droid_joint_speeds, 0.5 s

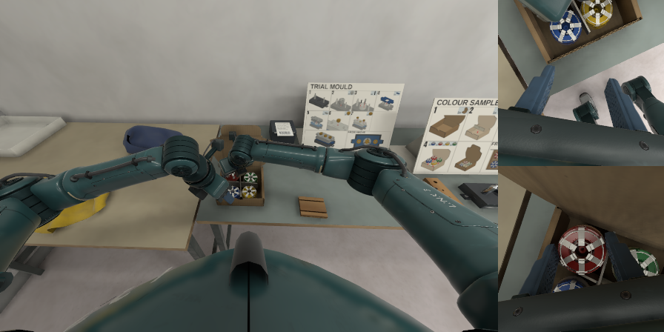R joints 71 9 -89 79 52 -63 45, 544 66 59, 40 25 -88, 51 -86 -1, 56. L joints 61 40 -71 126 60 -88 41, 391 80 130, 26 -21 -94, -63 -78 0, 60. Torso joints 407. Base. Head 0 46. Camera 110 0 536, 70 0 -72, 0 -100 0

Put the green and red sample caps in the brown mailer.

[0.00, 0.05, 0.00, 0.04, 0.09, 0.00, -0.15, 0.53, 0.00, 0.00, 0.00, 0.00, 0.00, 0.00, 0.00, 0.45, 0.000, 0.000, 0.000, 0.000, 0.00, 0.00]
